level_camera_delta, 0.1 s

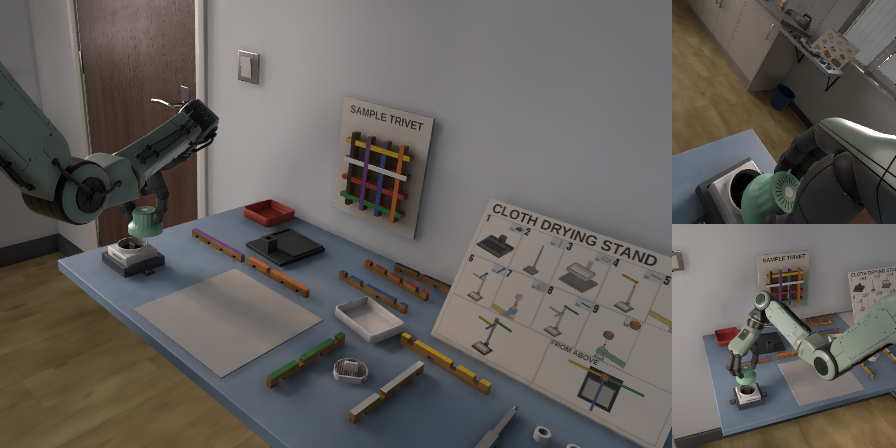R -388 503 1109, -1 100 0, -96 -1 29, 45, tips 18 24 148, 31 87 150, 8 88 150, -13 52 67. Base. Camera 1421, 4 40 91, 100 -9 0

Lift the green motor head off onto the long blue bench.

R527500520500543500485t502533491i498484496m500483494r500500500
